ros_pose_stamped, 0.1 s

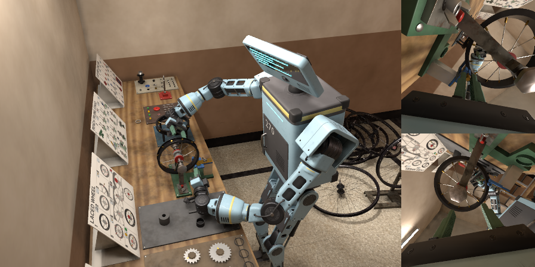R 488 -286 169, 1 100 0, -78 1 -62, 60. L 447 -68 93, -11 -99 6, 42 1 91, 11. Base. Camera 711 1093 1166, -20 -79 -58, -97 25 -1
right_pose: {position: {x: 0.4881, y: -0.2865, z: 0.1694}, orientation: {x: -0.636, y: 0.309, z: 0.304, w: 0.639}}
right_gripper: {position: 0.0599}
left_pose: {position: {x: 0.4468, y: -0.0682, z: 0.0934}, orientation: {x: 0.679, y: 0.109, z: -0.192, w: 0.701}}
left_gripper: {position: 0.0107}
base: {forward: 0.0000, left: 0.0000, turn_left: 0.000}

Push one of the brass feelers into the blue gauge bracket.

right_pose: {position: {x: 0.4881, y: -0.2864, z: 0.1690}, orientation: {x: -0.636, y: 0.309, z: 0.304, w: 0.639}}
left_pose: {position: {x: 0.4464, y: -0.0726, z: 0.0935}, orientation: {x: 0.683, y: 0.107, z: -0.194, w: 0.696}}
left_gripper: {position: 0.0004}
